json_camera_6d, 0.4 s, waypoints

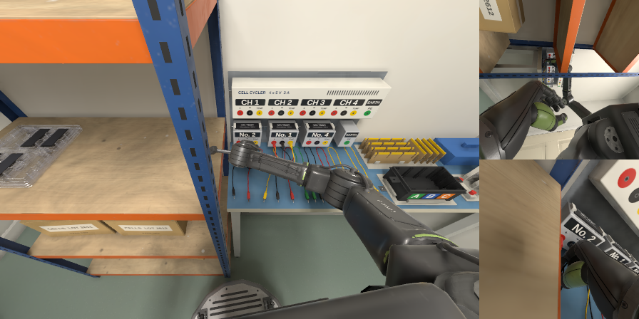R 19 -3 776, 4 52 86, 21 -84 50, 0, tips 15 37 125, 16 56 126, 7 37 65, -10 41 65, -21 39 58. L -217 415 384, 75 -48 -46, -7 64 -77, 10, tips 15 -34 125, 21 -59 126, 4 -59 126, -13 -60 122, -28 -62 109. Base. Head -9 49. Camera 610, 0 -67 -75
{"right": {"position": [0.019, -0.003, 0.776], "rotation": [-0.978, -0.154, 0.143, 0.206, -0.842, 0.498], "gripper": 0.000, "thumb": [0.015, 0.037, 0.125], "index": [0.016, 0.056, 0.126], "middle": [0.007, 0.037, 0.065], "ring": [-0.010, 0.041, 0.065], "little": [-0.021, 0.039, 0.058]}, "left": {"position": [-0.217, 0.415, 0.384], "rotation": [-0.662, -0.606, -0.441, -0.070, 0.636, -0.768], "gripper": 0.010, "thumb": [0.015, -0.034, 0.125], "index": [0.021, -0.059, 0.126], "middle": [0.004, -0.059, 0.126], "ring": [-0.013, -0.060, 0.122], "little": [-0.028, -0.062, 0.109]}, "base": [0.000, 0.000, 0.000], "head": [-0.149, 0.848]}

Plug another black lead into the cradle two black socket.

{"right": {"position": [0.017, -0.016, 0.782], "rotation": [-0.977, -0.151, 0.151, 0.209, -0.827, 0.523], "gripper": 0.000, "thumb": [0.014, 0.037, 0.125], "index": [0.016, 0.057, 0.126], "middle": [0.005, 0.050, 0.081], "ring": [-0.010, 0.040, 0.066], "little": [-0.021, 0.039, 0.060]}, "left": {"position": [-0.217, 0.413, 0.386], "rotation": [-0.662, -0.607, -0.440, -0.070, 0.634, -0.770], "gripper": 0.010, "thumb": [0.015, -0.034, 0.125], "index": [0.021, -0.060, 0.126], "middle": [0.004, -0.060, 0.126], "ring": [-0.013, -0.060, 0.122], "little": [-0.028, -0.061, 0.109]}, "base": [0.001, 0.000, 0.000], "head": [-0.149, 0.848]}
